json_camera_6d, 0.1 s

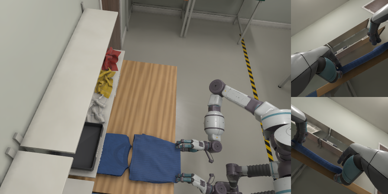R 233 348 1488, -94 20 29, -35 -55 -76, 44, tips 21 26 154, 30 90 155, 5 91 155. L 210 515 1371, -92 7 39, 35 61 71, 1, tips 21 -50 151, 30 -72 154, 5 -72 154. Base. Camera 2194, 7 -58 -81
{"right": {"position": [0.233, 0.348, 1.488], "rotation": [-0.009, 0.809, -0.588, -0.352, -0.553, -0.755], "gripper": 0.044, "thumb": [0.021, 0.026, 0.154], "index": [0.030, 0.090, 0.155], "middle": [0.005, 0.091, 0.155]}, "left": {"position": [0.210, 0.515, 1.371], "rotation": [0.189, -0.793, 0.579, 0.352, 0.606, 0.714], "gripper": 0.001, "thumb": [0.021, -0.050, 0.151], "index": [0.030, -0.072, 0.154], "middle": [0.005, -0.072, 0.154]}, "base": [0.000, 0.000, 0.000]}

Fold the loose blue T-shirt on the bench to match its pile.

{"right": {"position": [0.232, 0.350, 1.487], "rotation": [-0.009, 0.809, -0.588, -0.352, -0.553, -0.755], "gripper": 0.039, "thumb": [0.021, 0.030, 0.154], "index": [0.030, 0.086, 0.155], "middle": [0.005, 0.088, 0.155]}, "left": {"position": [0.211, 0.516, 1.371], "rotation": [0.190, -0.793, 0.579, 0.352, 0.606, 0.714], "gripper": 0.000, "thumb": [0.024, -0.068, 0.144], "index": [0.029, -0.057, 0.148], "middle": [0.006, -0.065, 0.150]}, "base": [0.000, 0.000, 0.000]}
